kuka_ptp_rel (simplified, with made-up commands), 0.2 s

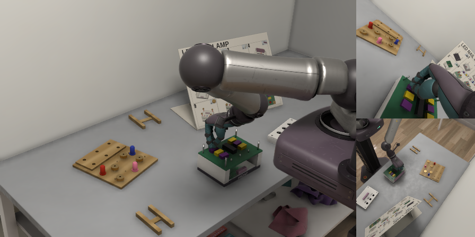R joints -52 83 -51 127 -18 -55 71, 459 -4 93, 8 -4 -100, 100 -4 8, 0, tips 15 45 123, 24 52 126, 6 49 125, -10 43 56, -22 42 51. Torso joints 814. Base. Camera -356 961 891, 62 -61 -49, -69 -73 3

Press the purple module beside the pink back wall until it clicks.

PTP_REL {A1 -0.32, A2 -3.61, A3 -1.96, A4 2.09, A5 -3.28, A6 0.43, A7 0.17}
SET_thumb({thumb_x -0.3, thumb_y -10.8, thumb_z 2.6})
SET_index({index_x 2.0, index_y 8.6, index_z 2.6})
SET_middle({middle_x 1.2, middle_y 8.1, middle_z 2.0})
SET_ring({ring_x 0.1, ring_y -0.1, ring_z 1.9})
SET_little({little_x 1.2, little_y -2.0, little_z 3.4})
